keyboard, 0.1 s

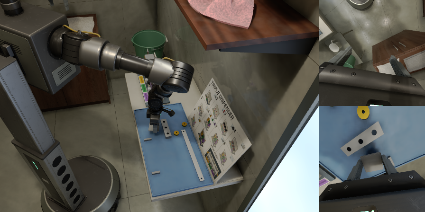R -8 1046 859, 0 100 0, -9 0 -100, 55. L -591 680 1482, 0 100 0, -88 0 47, 110. Camera 1941, 1 72 69, 100 -1 0

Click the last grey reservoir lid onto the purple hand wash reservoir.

R> a4 r15 w17 q1 x11
